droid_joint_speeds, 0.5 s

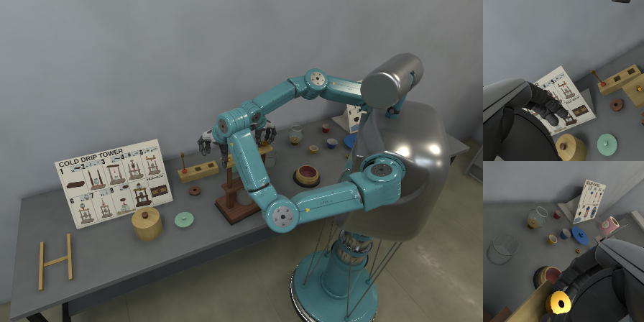R joints 112 -14 -117 50 118 -115 171, 473 -30 330, 0 0 -100, -44 -90 0, 27, tips 15 24 124, 22 65 126, 3 66 126. L joints 77 35 -28 89 61 -103 6, 561 257 448, 0 0 -100, -90 43 0, 74, tips 15 -2 124, 21 -91 126, 4 -91 125. Torso joints 354. Base. Camera 223 960 1104, 25 -71 -65, -94 -35 2

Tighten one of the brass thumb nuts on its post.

[-0.03, 0.38, 0.45, 1.03, -0.98, 0.14, -0.81, 0.62, 0.000, -0.005, 0.000, 0.000, 0.012, 0.000, 0.002, 0.010, 0.000, 0.01, 0.00, 0.00, 0.00, 0.00, -0.01, 0.00, 0.22, 0.000, 0.000, 0.000, 0.000, 0.000, 0.000, 0.000, 0.000, 0.000, -0.004, 0.000, 0.000, 0.000]
